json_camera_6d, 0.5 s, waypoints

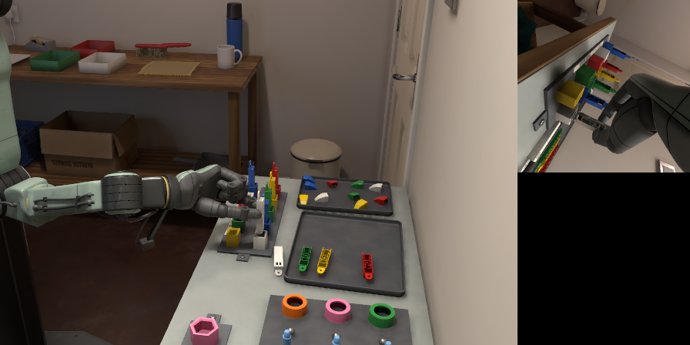R -8 71 1091, 96 29 -4, 16 -42 89, 4, tips 20 39 148, 21 71 150, 8 54 76, -13 52 67. Base. Camera 617, 1 -91 -42
{"arm": {"position": [-0.008, 0.071, 1.091], "rotation": [-0.248, 0.860, 0.446, 0.162, -0.417, 0.894], "gripper": 0.004, "thumb": [0.020, 0.039, 0.148], "index": [0.021, 0.071, 0.150], "middle": [0.008, 0.054, 0.076], "ring": [-0.013, 0.052, 0.067]}, "base": [0.000, 0.000, 0.000]}

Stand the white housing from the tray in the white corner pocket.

{"arm": {"position": [-0.008, 0.091, 1.100], "rotation": [-0.249, 0.857, 0.452, 0.153, -0.426, 0.892], "gripper": 0.000, "thumb": [0.022, 0.047, 0.146], "index": [0.022, 0.064, 0.148], "middle": [0.008, 0.054, 0.075], "ring": [-0.013, 0.052, 0.067]}, "base": [0.000, 0.000, -0.001]}
